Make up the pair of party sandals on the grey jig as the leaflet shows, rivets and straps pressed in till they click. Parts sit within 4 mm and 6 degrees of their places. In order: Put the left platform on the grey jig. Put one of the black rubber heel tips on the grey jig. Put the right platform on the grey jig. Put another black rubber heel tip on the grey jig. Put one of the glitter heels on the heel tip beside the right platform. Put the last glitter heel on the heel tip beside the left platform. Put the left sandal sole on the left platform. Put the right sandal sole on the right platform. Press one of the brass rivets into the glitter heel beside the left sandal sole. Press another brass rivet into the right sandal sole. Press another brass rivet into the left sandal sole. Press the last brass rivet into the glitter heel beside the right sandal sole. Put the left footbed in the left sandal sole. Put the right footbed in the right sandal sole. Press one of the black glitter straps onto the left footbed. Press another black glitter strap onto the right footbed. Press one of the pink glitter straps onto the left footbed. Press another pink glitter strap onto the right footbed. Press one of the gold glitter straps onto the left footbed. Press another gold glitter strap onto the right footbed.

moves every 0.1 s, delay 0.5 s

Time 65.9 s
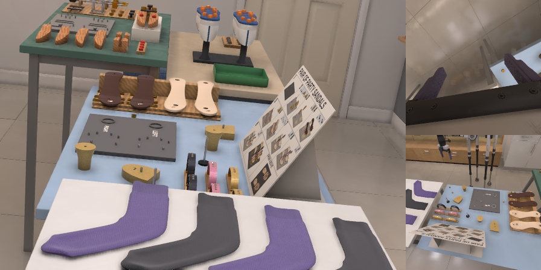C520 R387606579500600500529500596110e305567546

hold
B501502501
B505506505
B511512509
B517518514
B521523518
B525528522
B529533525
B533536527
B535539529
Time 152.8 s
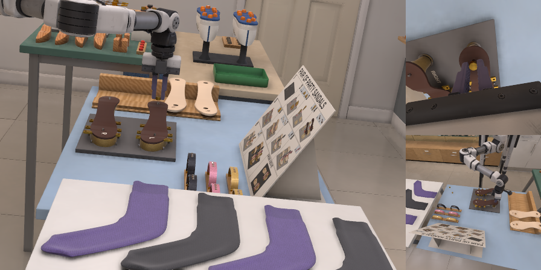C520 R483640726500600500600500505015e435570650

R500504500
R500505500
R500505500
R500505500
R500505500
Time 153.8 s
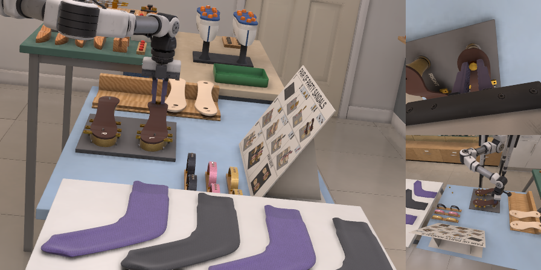C520 R484644726500600500600500505015e435572650

R500498500
hold
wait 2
R500501500
R500502500500500500515
R500501500500500500513
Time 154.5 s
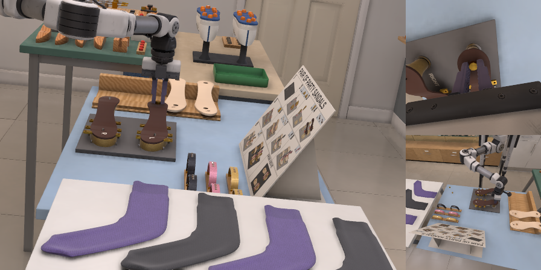C520 R484643726500600500600500505015e435572650

hold
hold
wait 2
R500499500
R500490500
R499481496
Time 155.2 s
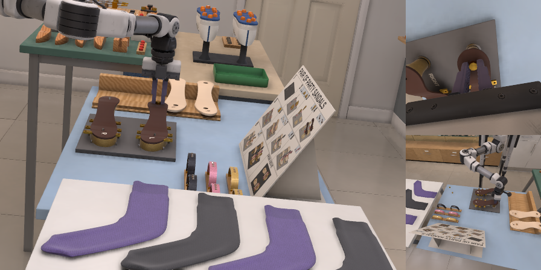C520 R484644726500600500600500505015e435572650

R494480481
R489485463
R486492453
R485499450500500500504
R485503449
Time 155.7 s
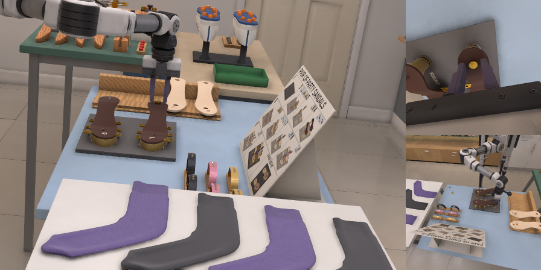C520 R484641726500600500600500505028e435571650

R485505448
R485506448
R485507449e458503480
R485507449e460505484
R485507449e461504487
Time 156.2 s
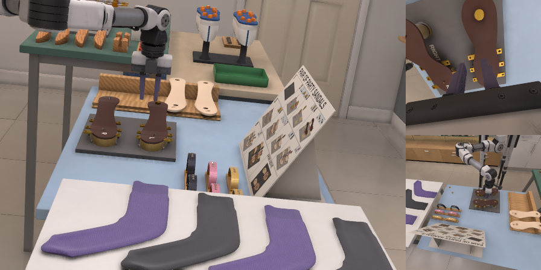C520 R477636704500600500600500504028e420567637

R485507449499500500500e461501489
R485507449e462501491
R486507449e464502493
R485508449e466502495
R485508449e470503497
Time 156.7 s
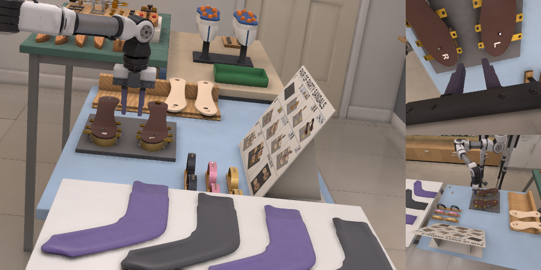C520 R468639676500600501600500505032e396568625

R485507449e472505498
R485507450
R485508450
R485509449
R485509449
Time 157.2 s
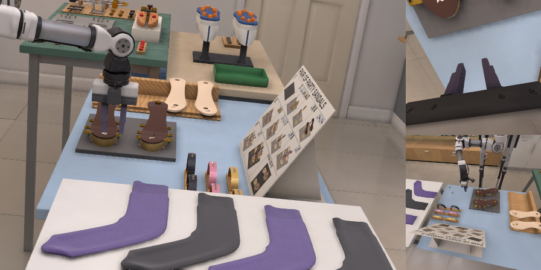C520 R459643648500600500600500505032e376570621

R485510450
R485511450
R486513451
R487515456
R490516468
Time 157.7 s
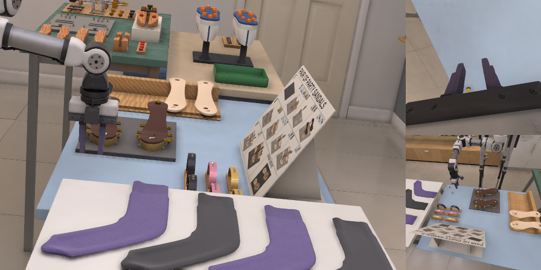C520 R451648621500600500600500505032e362572621

R494514480
R498509491
hold
hold
hold
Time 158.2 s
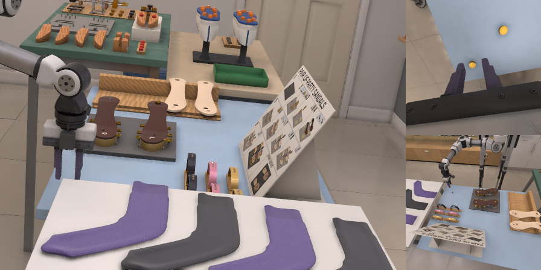C520 R442655595500600500600500505032e358576621

R500507501
R501515501
R501516501
R500513501
R500507500
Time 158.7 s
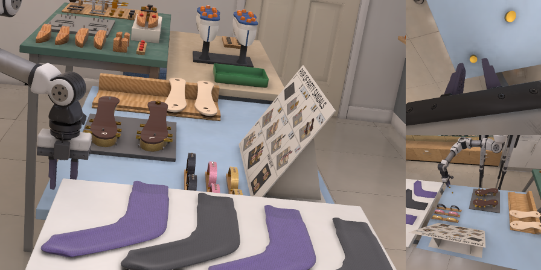C520 R441658592500600500600500505032e358578621

R500502500
R500500500
R500500500500500500475
hold
R500500500
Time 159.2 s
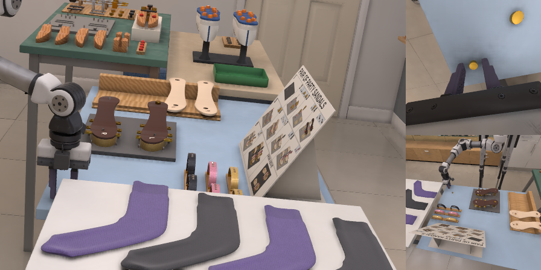C520 R442664592500600500600500505032e359581621

hold
hold
hold
hold
hold
R500490502
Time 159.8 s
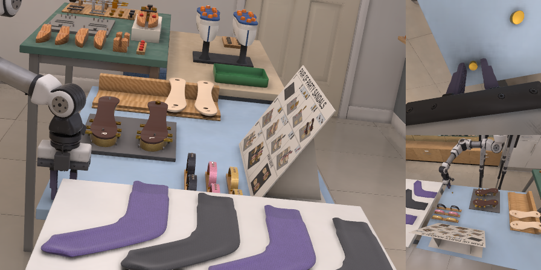C520 R442664592500600500600500505021e359581621

R500480507
R501477522e493490500
R503479539
R503483548
R503487551
R504490553
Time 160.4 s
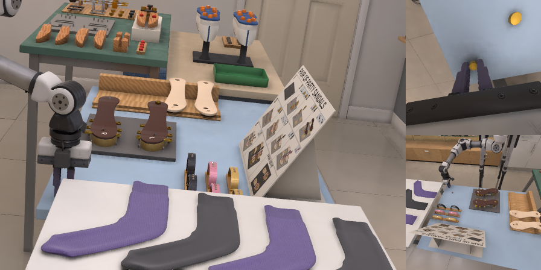C520 R442662593500600500600500505015e359580621

R504492553
R503493553
R503493553e509497499
R504493553e514501499
R504494553
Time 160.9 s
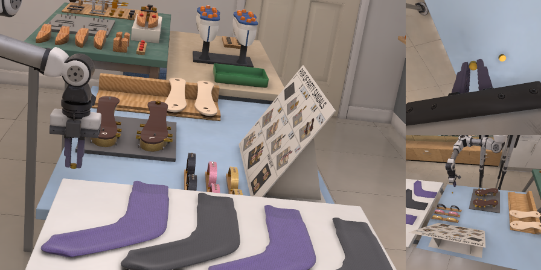C520 R443652616500600499600500505015e355574622

R503494553
R503493553
R504495553
R504497553
R503501552e538507504
